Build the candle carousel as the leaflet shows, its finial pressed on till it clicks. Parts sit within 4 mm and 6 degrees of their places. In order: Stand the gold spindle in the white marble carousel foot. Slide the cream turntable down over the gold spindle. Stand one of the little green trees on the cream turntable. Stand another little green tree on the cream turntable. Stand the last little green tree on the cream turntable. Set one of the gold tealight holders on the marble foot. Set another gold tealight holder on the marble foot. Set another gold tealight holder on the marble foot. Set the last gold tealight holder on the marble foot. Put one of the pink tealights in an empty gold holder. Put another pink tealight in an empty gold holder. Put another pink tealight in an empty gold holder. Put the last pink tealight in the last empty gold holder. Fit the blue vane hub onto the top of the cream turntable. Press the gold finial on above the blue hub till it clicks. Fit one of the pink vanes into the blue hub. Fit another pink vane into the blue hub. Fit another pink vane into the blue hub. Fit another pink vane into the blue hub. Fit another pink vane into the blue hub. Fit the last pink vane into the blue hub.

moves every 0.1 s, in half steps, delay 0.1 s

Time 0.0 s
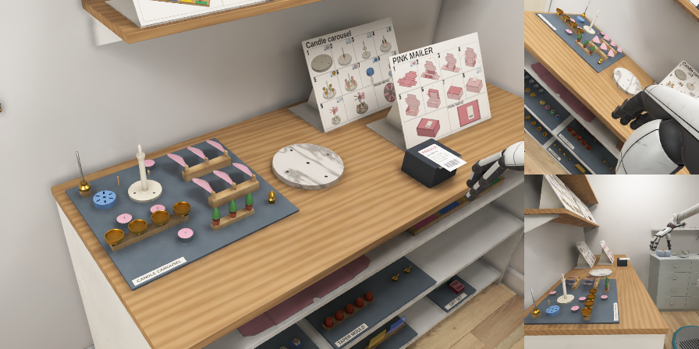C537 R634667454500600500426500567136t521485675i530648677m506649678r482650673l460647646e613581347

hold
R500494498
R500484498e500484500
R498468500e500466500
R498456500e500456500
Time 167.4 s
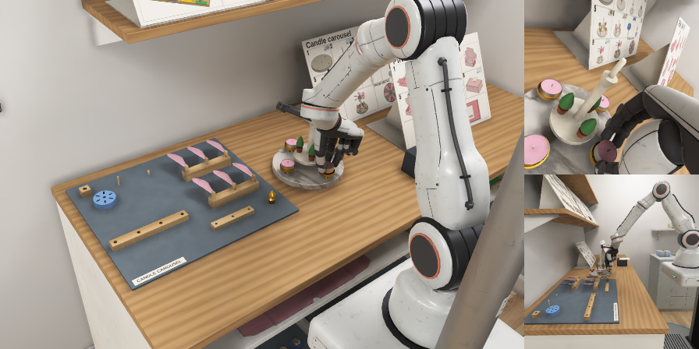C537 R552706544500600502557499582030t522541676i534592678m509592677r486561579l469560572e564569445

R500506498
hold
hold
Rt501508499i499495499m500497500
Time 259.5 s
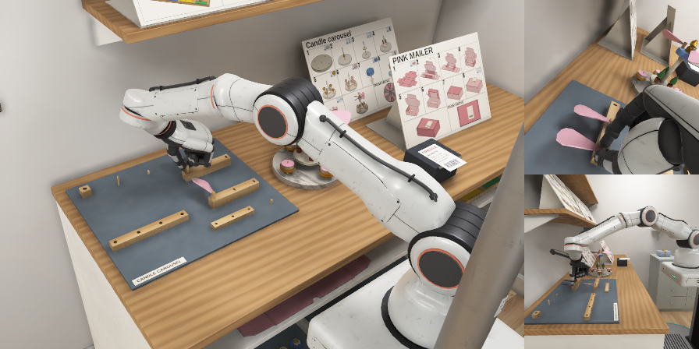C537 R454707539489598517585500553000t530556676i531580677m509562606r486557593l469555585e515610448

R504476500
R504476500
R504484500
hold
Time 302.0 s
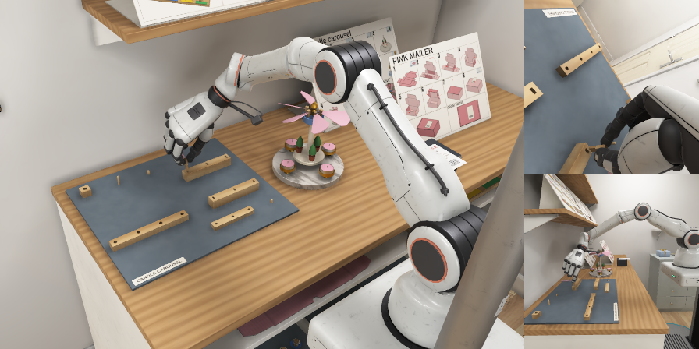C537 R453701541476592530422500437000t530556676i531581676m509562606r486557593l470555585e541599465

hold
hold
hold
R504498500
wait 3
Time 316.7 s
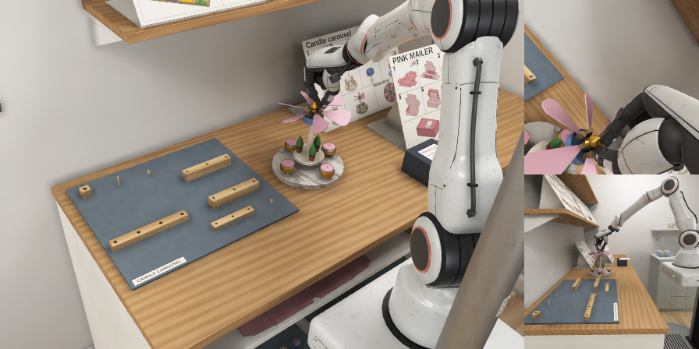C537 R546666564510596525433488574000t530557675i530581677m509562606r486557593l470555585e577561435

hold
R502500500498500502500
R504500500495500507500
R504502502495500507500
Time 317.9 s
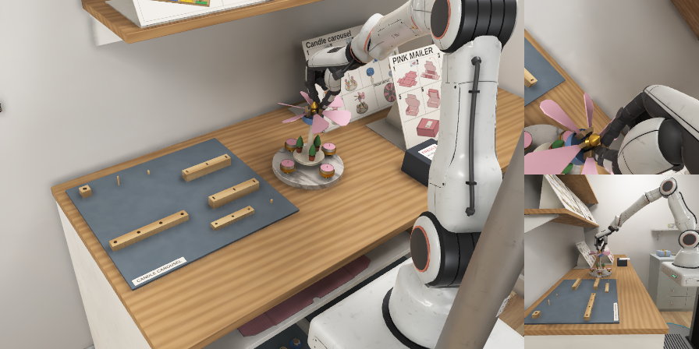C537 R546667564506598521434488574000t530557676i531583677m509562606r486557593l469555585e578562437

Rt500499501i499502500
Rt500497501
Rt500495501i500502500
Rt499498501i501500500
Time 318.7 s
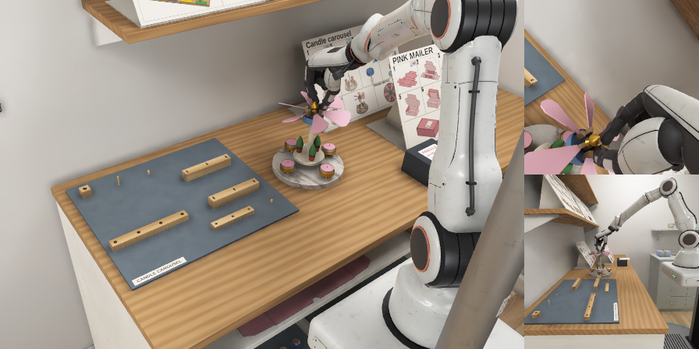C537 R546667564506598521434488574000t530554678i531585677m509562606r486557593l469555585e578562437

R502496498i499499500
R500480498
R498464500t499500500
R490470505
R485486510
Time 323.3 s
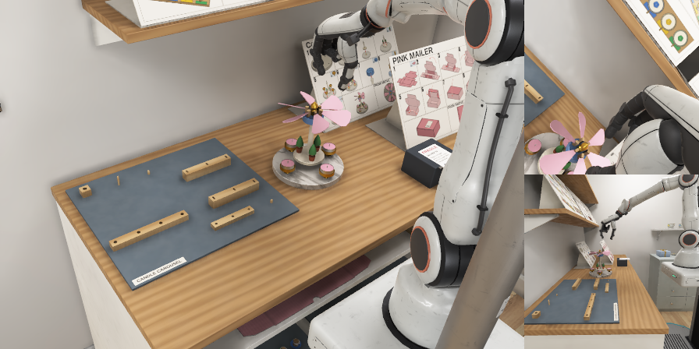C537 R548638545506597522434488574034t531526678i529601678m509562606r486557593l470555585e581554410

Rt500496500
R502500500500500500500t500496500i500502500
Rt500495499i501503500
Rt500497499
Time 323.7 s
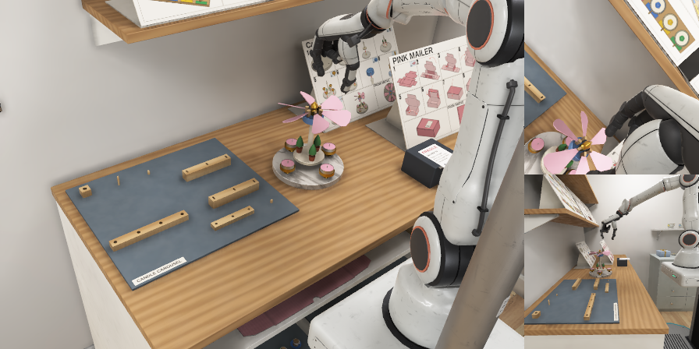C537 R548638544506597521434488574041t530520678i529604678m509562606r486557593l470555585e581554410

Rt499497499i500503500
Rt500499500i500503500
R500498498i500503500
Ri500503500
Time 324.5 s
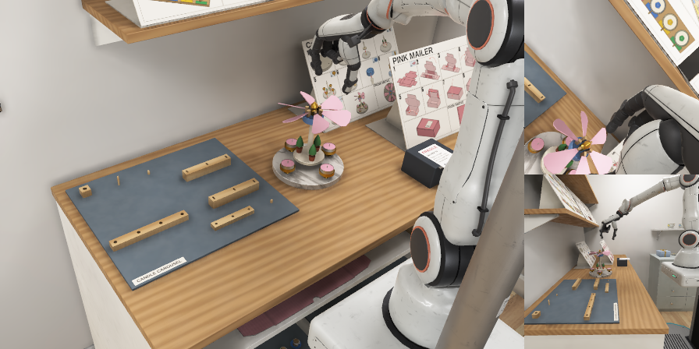C537 R548638544506597521434488574049t530517677i530612678m509562606r486557593l469555585e581554409

hold
hold
hold
hold
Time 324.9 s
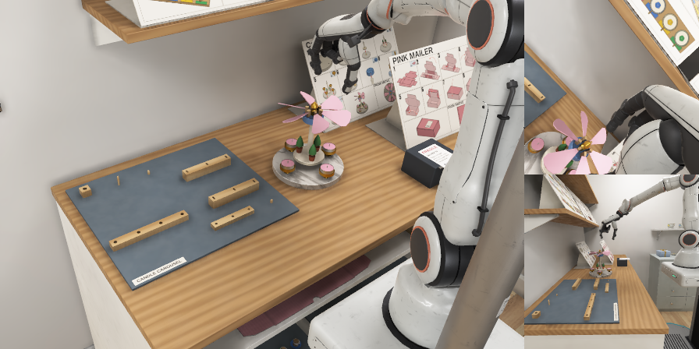C537 R548638544506597521434488574050t530517677i530614678m509562606r486557593l469555585e581554409

done
